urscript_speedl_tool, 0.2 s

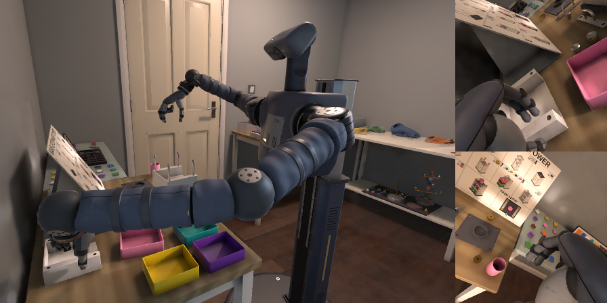R -252 169 1170, 0 100 0, -90 0 -45, 59, tips 15 10 124, 24 84 125, 6 84 125, -10 40 66, -21 39 60. L -321 393 491, -7 99 12, 54 14 -83, 30, tips 15 -24 124, 24 -69 125, 6 -69 126, -10 -40 66, -21 -39 59. Base. Camera 437, 1 26 97, 100 -3 0

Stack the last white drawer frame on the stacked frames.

speedl(in_tool([0.000, 0.000, 0.000, 0.00, 0.00, 0.00]), a=5) # right
rq_move(97) # right
set_thumb([0.000, 0.000, 0.000]) # right
set_index([0.000, 0.000, 0.000]) # right
set_middle([0.000, 0.000, 0.000]) # right
set_ring([0.000, 0.000, 0.000]) # right
set_little([0.000, 0.000, 0.000]) # right
speedl(in_tool([-0.007, 0.000, 0.052, 0.00, 0.00, 0.00]), a=5) # left
rq_move(175) # left
set_thumb([0.000, 0.000, 0.000]) # left
set_index([0.000, 0.000, 0.000]) # left
set_middle([0.000, 0.000, 0.000]) # left
set_ring([0.000, 0.000, 0.000]) # left
set_little([0.000, 0.000, 0.000]) # left
set_base([0.000, 0.000, 0.00])
